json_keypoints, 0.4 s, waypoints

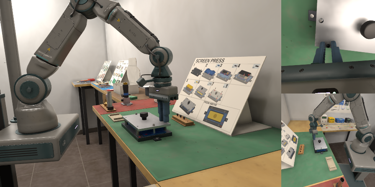R 546 -81 59, 1 0 -100, -51 86 0, 13. Base. Camera 430 -882 283, 4 99 -16, 100 -5 -6
{"arm": {"points": [545.7, -81.1, 178.8, 554.8, -95.1, 58.8, 537.9, -66.6, 58.7]}, "base": [0.0, 0.0, 0.000]}

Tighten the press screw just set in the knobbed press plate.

{"arm": {"points": [546.7, -79.8, 179.4, 563.2, -81.4, 59.4, 530.2, -78.3, 59.4]}}
